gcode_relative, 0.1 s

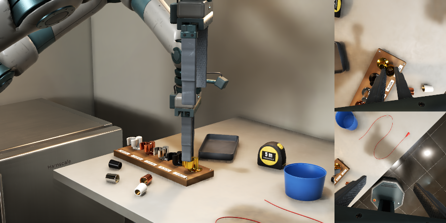R 612 45 315, 0 0 -100, 0 -100 0, 128. L 548 360 67, 0 0 -100, 0 -100 0, 22. Camera 762 -962 559, -19 94 -27, 98 20 0

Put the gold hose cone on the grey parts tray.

T1 G91 G1 X0.0 Y0.1 Z0.0
T2 G91 G1 X0.0 Y0.1 Z6.0 A0.0 B0.0 C0.0 S0.0
